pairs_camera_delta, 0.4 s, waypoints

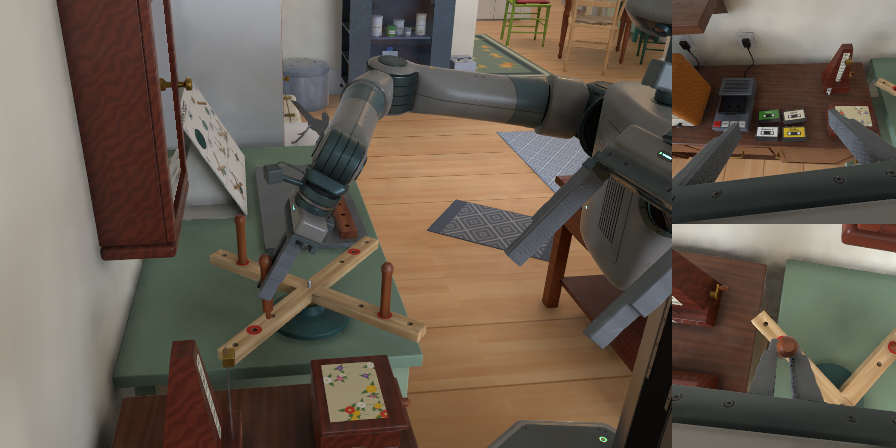R -116 106 1084, -47 81 35, -12 -45 88, 17. L 212 61 623, -67 72 18, -27 -46 84, 128. Base. Camera 743, 1 -89 -46

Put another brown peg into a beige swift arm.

R: position x=-25 y=+22 z=+7 rotation rx=+0.1 ry=-0.3 rz=+0.5 grip=-17 | L: position x=+0 y=+0 z=+0 rotation rx=+0.0 ry=+0.0 rz=+0.1 | base forward=+0 left=+0 turn_left=+0.0
